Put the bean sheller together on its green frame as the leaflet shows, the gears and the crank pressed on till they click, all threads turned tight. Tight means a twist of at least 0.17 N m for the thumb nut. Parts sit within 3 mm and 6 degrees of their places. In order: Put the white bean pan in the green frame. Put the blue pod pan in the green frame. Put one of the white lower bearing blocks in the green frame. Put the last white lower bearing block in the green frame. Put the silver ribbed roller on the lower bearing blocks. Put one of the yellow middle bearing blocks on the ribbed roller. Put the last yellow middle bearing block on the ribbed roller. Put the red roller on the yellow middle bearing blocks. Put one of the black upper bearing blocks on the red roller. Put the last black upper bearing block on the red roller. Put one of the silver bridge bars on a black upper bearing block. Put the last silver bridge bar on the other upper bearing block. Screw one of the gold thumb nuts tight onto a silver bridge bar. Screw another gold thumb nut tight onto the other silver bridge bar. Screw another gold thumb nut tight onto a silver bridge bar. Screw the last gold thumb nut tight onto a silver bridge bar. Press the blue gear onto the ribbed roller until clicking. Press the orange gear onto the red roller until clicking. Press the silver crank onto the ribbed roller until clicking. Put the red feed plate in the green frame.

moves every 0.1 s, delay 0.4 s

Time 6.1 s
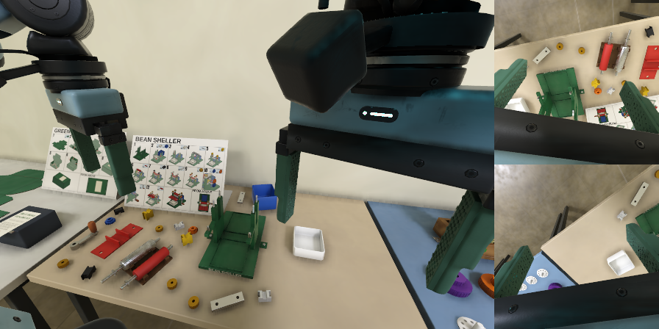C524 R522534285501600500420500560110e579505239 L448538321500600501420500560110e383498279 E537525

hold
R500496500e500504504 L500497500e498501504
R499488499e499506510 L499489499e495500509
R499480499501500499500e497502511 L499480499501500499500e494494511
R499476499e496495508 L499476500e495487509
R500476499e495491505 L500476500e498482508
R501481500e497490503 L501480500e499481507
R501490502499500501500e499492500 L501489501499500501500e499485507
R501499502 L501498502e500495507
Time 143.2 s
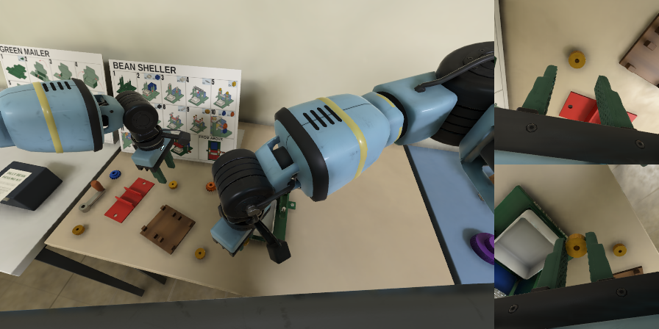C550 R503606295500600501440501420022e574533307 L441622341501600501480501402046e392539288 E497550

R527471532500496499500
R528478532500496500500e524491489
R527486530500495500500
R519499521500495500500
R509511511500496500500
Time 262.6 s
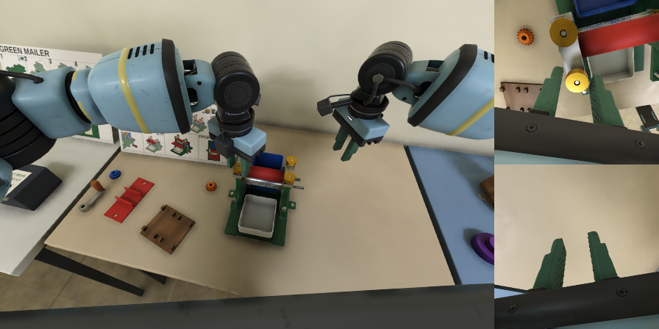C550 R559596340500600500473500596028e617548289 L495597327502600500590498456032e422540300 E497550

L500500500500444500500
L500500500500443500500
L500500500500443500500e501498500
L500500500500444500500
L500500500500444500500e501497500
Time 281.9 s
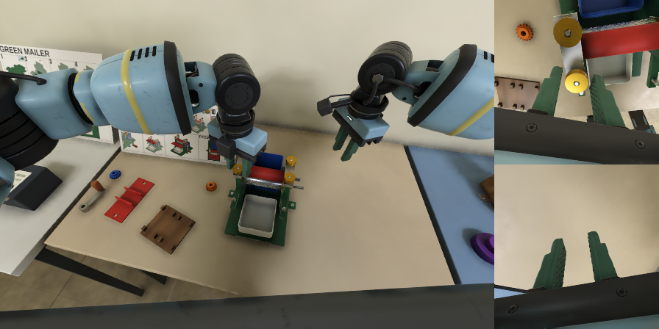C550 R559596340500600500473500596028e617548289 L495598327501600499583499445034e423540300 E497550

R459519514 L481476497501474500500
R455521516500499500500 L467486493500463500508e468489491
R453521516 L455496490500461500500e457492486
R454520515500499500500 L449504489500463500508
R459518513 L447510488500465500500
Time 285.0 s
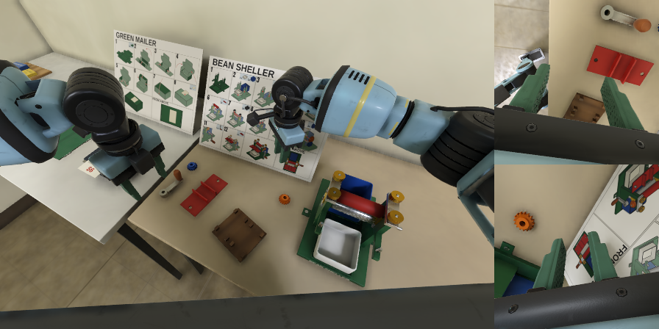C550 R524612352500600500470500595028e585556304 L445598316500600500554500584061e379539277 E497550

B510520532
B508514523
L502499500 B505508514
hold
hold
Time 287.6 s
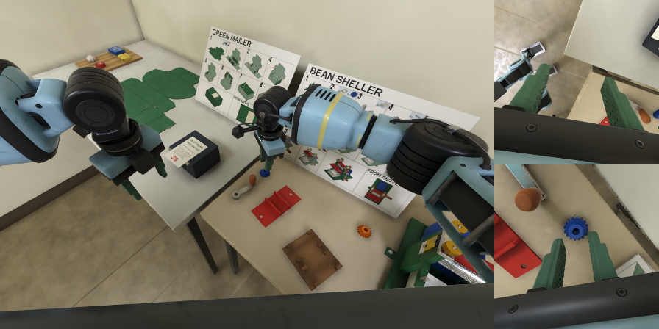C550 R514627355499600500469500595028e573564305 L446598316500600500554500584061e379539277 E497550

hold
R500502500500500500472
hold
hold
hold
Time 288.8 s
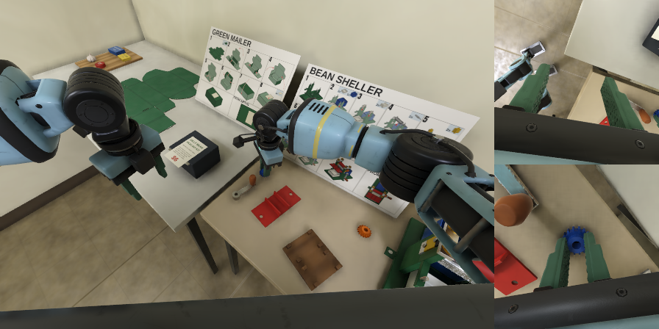C550 R516629354495600499470500595018e574566304 L446598316500600500554500584061e380539277 E497550

R517471491495504514500
R510484495497502509500
hold
hold
hold
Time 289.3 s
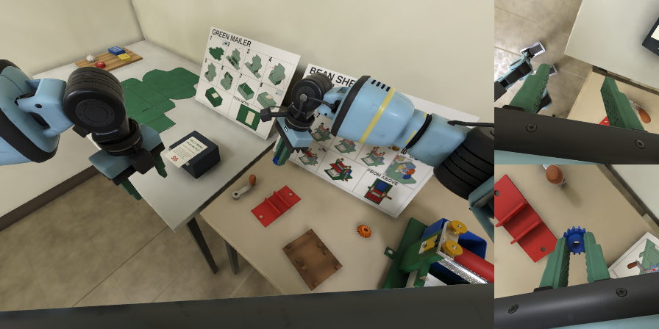C550 R526610349471595493476500597018e596561300 L446598316500600500554500584061e379539277 E497550

hold
hold
R501500500
hold
hold
hold
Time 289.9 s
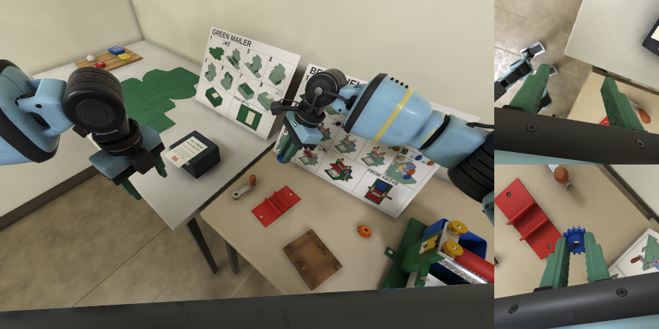C550 R526609349470595493475500597018e597561299 L446598316500600500554500584061e379539277 E497550

B500500497
B500500488
B500500476
B500500464
B500500453
B500500443
B500500435
R500501499 B500500429
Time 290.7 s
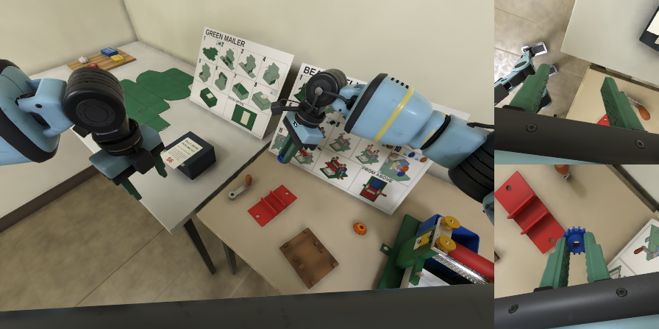C550 R526609349470595493476500597018e599561297 L446598316500600500554500584061e381539279 E497550

B500500426
B499500425
B499500425
B500500428
B500500433
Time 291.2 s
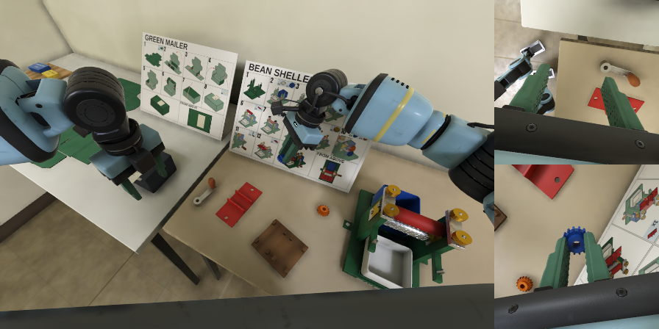C550 R526610349470595493476500597018e598561299 L446598316500600500554500584061e379539277 E497550

R500500501 B500500440
B500500449
B500500460
B500500471
B500500483
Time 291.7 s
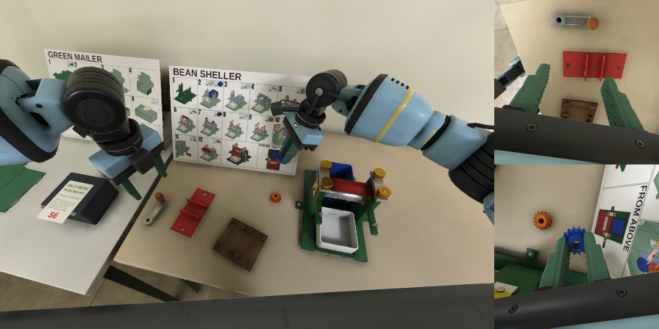C550 R526610349470595493475500597018e600561297 L446598316500600499554500584061e381539280 E497550

hold
hold
hold
hold
hold
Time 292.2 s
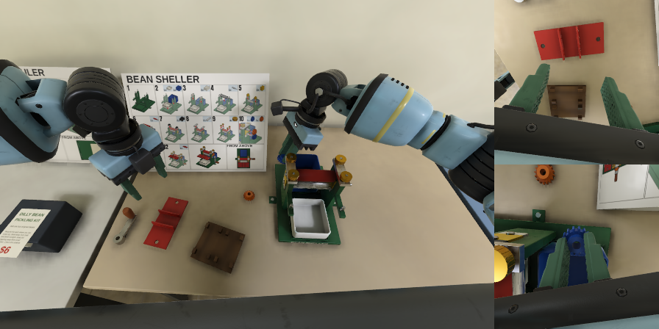C550 R526610349470595493475500597018e598561299 L446598316500600500554500584061e379539277 E497550

R504500502498502507500
R510500503497504515500
R520501505496504518500
R529501506496504518500
R537502505497504518500
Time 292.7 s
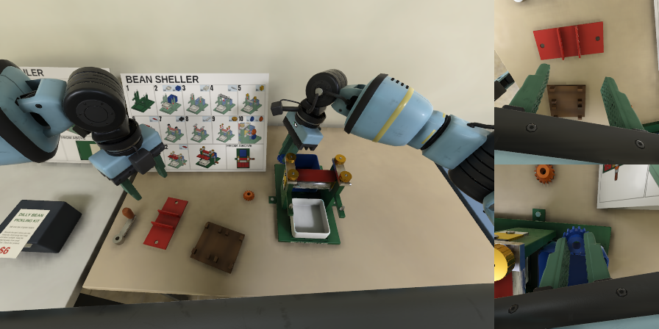C550 R527609350463593491477500597018e599562298 L446598316500600500554500584061e380539277 E497550

R542503503497505518500
R546503498497505517500
R548503494497504517500
R548503490498504518500
R546502486498504518500
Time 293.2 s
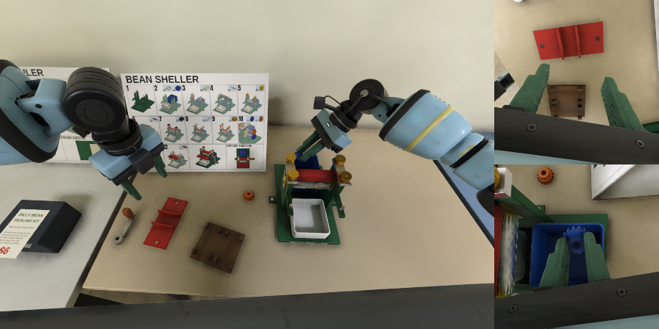C550 R543610352436576490484500599018e612569288 L446598316500600500554500584061e379539277 E497550

R543502480498504518500
R538502477499504518500
R533502474499504518500
R527501472499504518500
R519500472499504518500
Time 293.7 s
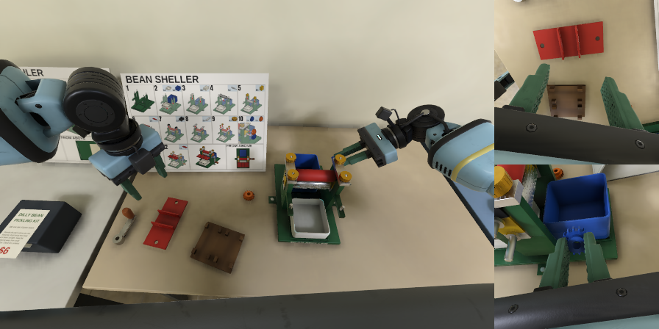C550 R571611344412547494493500600018e625575273 L446598316500600500554500584061e379539277 E497550

R511499474500504518500
R501498479500503518500
R493498485500503517500e501509487
R482498493500503512500
R477499499500502506500
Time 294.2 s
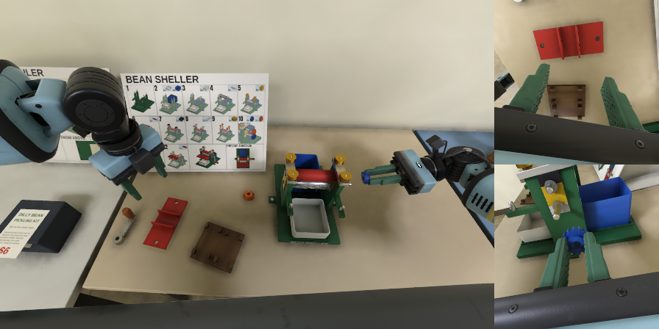C550 R582612330401514501501499600018e632579257 L446598316500600500554500584061e379539277 E497550

R483500500
hold
hold
hold
hold
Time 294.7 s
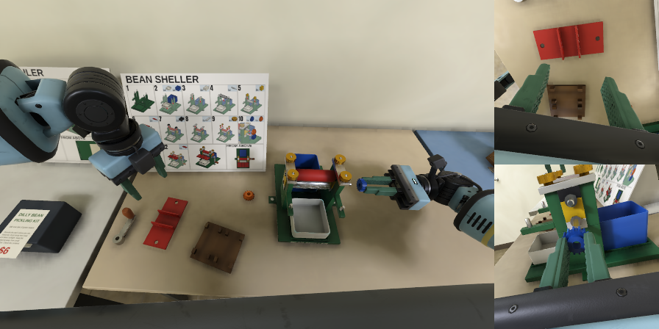C550 R574611327400499505505500600018e632583253 L446598316500600500554500584061e379539277 E497550

hold
R499500501
hold
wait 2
R497498500500500501500
R494496501
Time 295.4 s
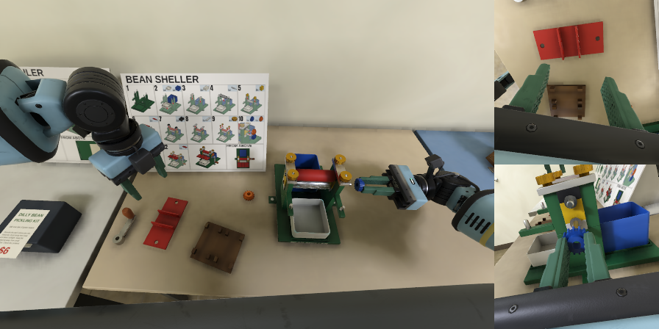C550 R574611328400499505505500600018e632583253 L446598316500600500554500584061e379539277 E497550

R493497501501499501500
R493499500
R493500500500500500500
R493500500
hold
hold
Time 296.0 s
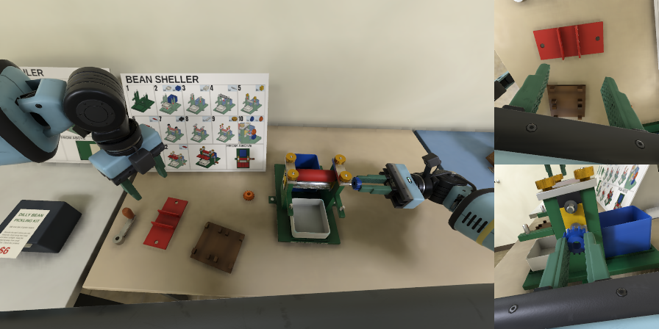C550 R571610328400498504504499600018e631584253 L446598316500600500554500584061e379539277 E497550

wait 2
R493500501
R487500501
R481500501
R476500500
R473500500
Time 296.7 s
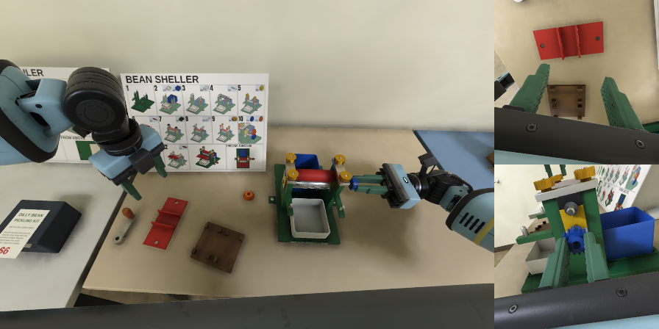C550 R569610328400498504504500600018e631584253 L446598316500600500554500584061e379539277 E497550

R470500500
R467500501
R496499501500500499500 B500500500
hold
R494499501
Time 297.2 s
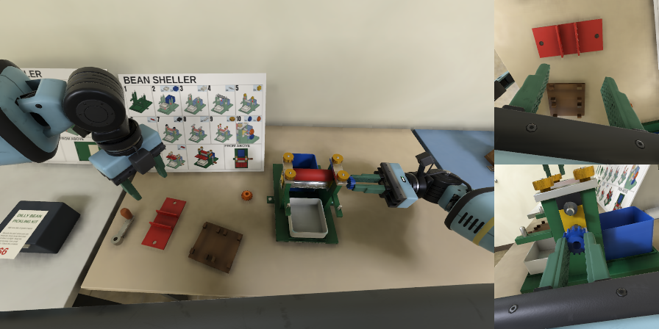C550 R567610328400499505505500600019e630584253 L445597316500600500554500584061e378539277 E497550

hold
hold
R494500500
R495500500
R497500499
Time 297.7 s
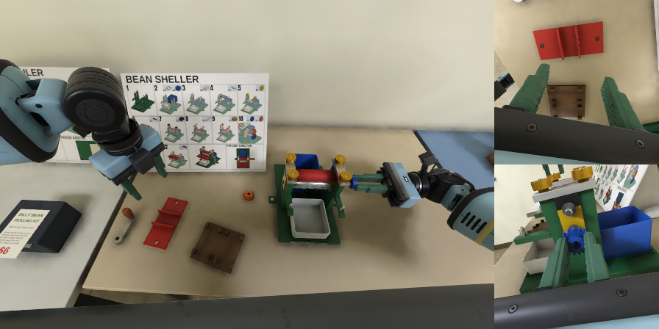C550 R569610329400500505505499600018e631583253 L445598316500600500554500584061e379539277 E497550

R498500499
R499500500
R500500499
R503502498500499501500
R505503497499499502500
R502502498
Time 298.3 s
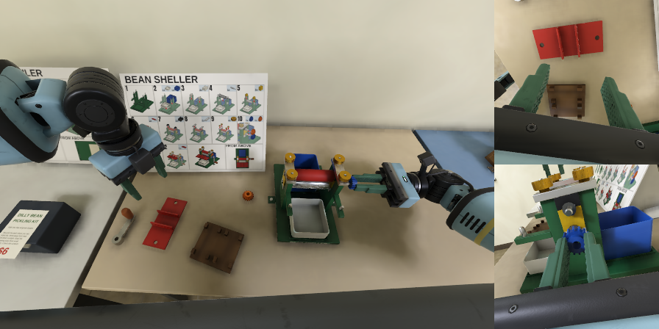C550 R569610328400500505505499600018e631584253 L446598316500600500554500584061e379539277 E497550

R497500500
R494500501
R494500500
R496500500
hold
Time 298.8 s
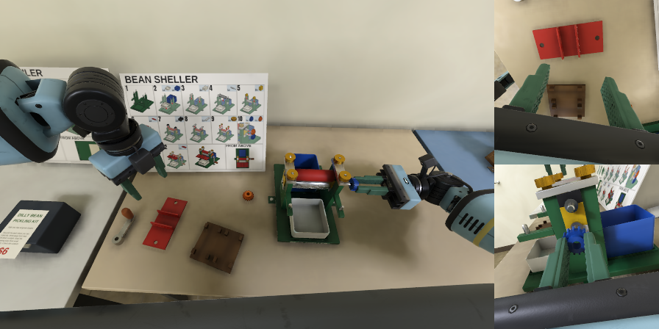C550 R569610328400498504504500600018e631584253 L446598316500600500554500584061e379539277 E497550

hold
R494500500
R488500500
R485500501
R486500501
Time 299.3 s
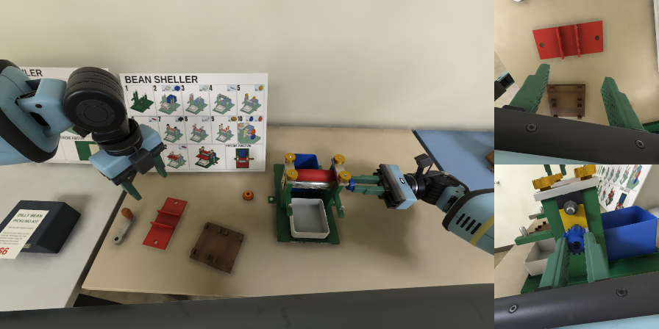C550 R568610328400498504504500600018e631585253 L446598316500600500554500584061e379539277 E497550

R489500500
R492500500
R490500500
R488500500
R488500500
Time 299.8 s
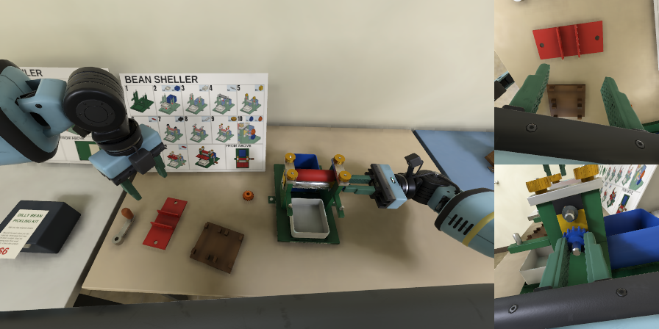C550 R562610328400498504504500600018e629586254 L446598316500600500554500584061e379539277 E497550

hold
R494500499
R499500499
R503500499
R505500499
R505500500
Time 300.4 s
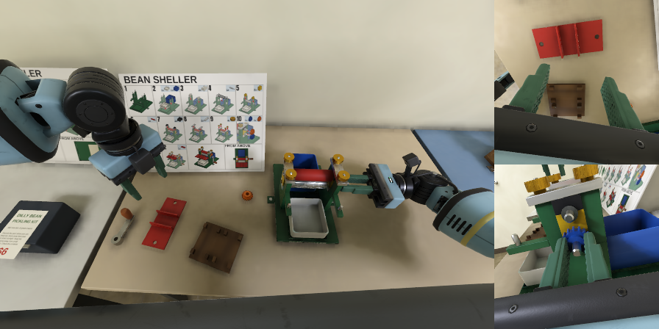C550 R561610328400498504504500600018e629586254 L445598316500600500554500584061e379539277 E497550

hold
hold
R502500500500500500512
hold
hold
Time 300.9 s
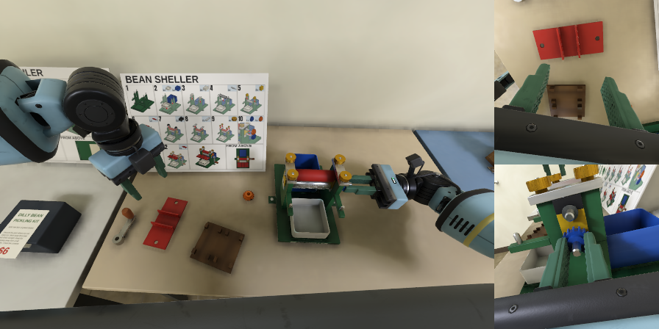C550 R562610328400498504504500600019e630586254 L446598316500600500554500584061e379539277 E497550

hold
R503500500
R518500499
R534500497501498498500
R535501490501488490500
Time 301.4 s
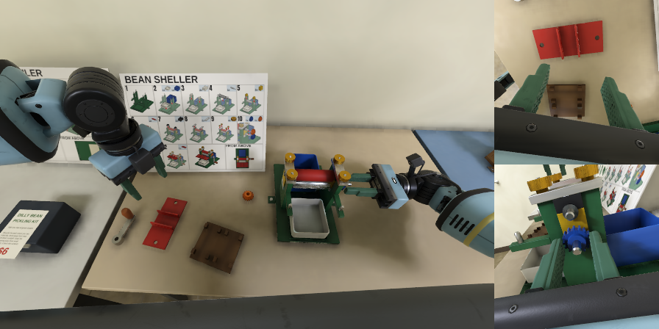C550 R563610328400498504504500600031e630586253 L446598316500600500554500584061e379539277 E497550

R528502482501478480500
R517501471504472474500
R507498461508469471500
R496495457512468471500e512471502
R486493459514467473500
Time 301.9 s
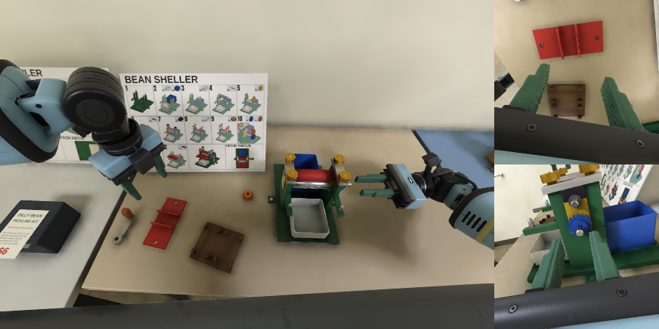C550 R575611325401509492492499600031e631580257 L445598316500600500554500584061e379539277 E497550

R475491466518467475500
R466490474521468477497
R459489483523468480497
R456489493525469484500
R455490503527469488500e469497544
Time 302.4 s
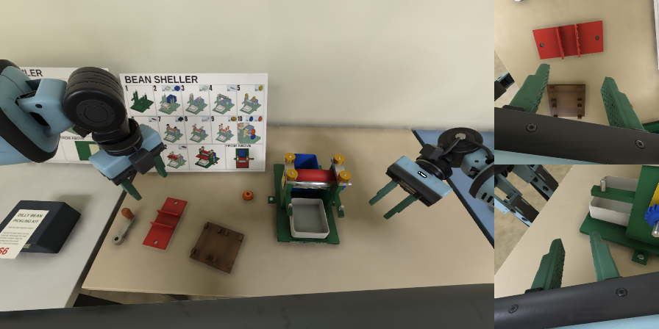C550 R573609303443565450433499574031e636568260 L446598316500600500554500584061e379539277 E497550

R458491509529469491500e470482544
R467493512530469494500e476482534
R477496512528471497500e483492520
R488497508517482499500
R496499503506493500500
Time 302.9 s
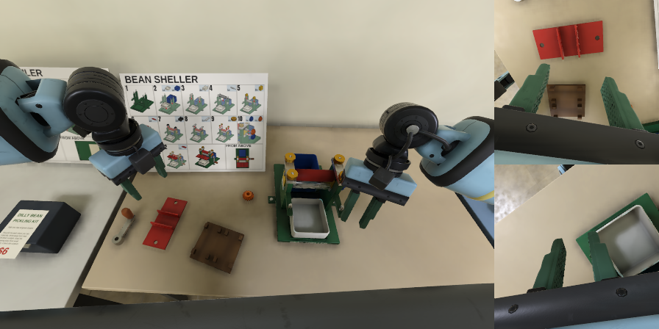C550 R550603300493596474403499523028e622566280 L446598316500600500554500584061e379539277 E497550

hold
hold
B500500501
B500500508
B500500522
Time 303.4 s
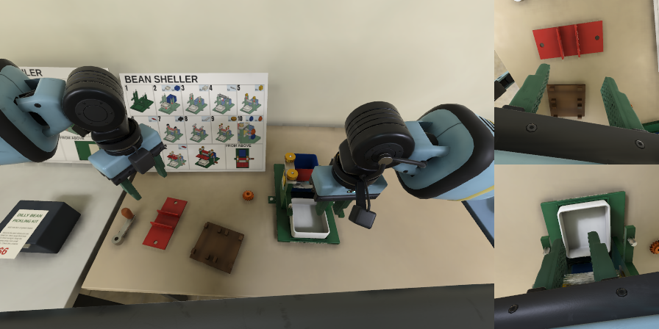C550 R544602303500600500400500494028e617563286 L446598316500600500554500584061e379539277 E497550

B501500538
B501500552
B501500561
B501500567
B501500569
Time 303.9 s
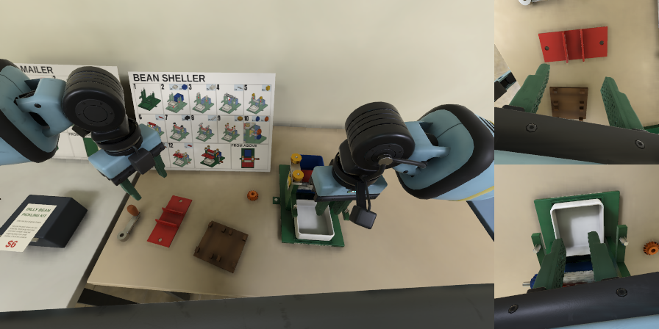C550 R544602303500600500400500494028e617564286 L445597316500600500554500584061e379539277 E497550

B500499567
B500499560
B501500549
B501500536
B500500521
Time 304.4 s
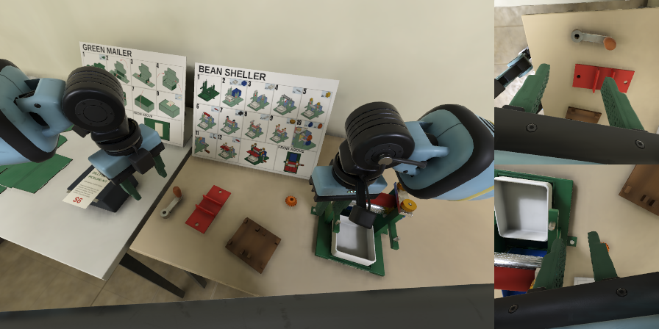C550 R544602303500600500400500494028e618564285 L446598316500600500554500584061e379539277 E497550

hold
hold
hold
R500500500
hold
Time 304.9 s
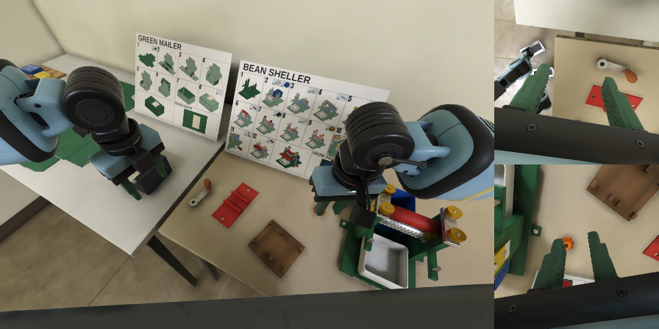C550 R544602303500600500400500494028e618564285 L446598316500600500554500584061e379539277 E497550

hold
R505510510
R511521522
R515527529
R516529532
